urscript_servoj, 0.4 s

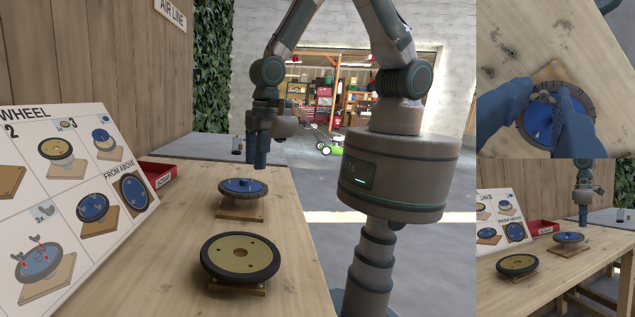R joints -3 38 113 1 28 -9, 534 28 935, 1 1 -100, -20 98 0, 28. Torso joints 271. Base. Camera 816 672 1122, -31 -92 -24, -95 31 5
servoj([-0.0519, 0.6622, 1.9711, 0.0125, 0.4936, -0.1620])
rq_move(175)
set_torso([0.271])
set_base([0.000, 0.000, 0.0000])

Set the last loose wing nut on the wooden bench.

servoj([0.0423, 0.6568, 2.1093, -0.0088, 0.3632, 0.2167])
rq_move(203)
set_base([0.000, 0.000, -0.0002])
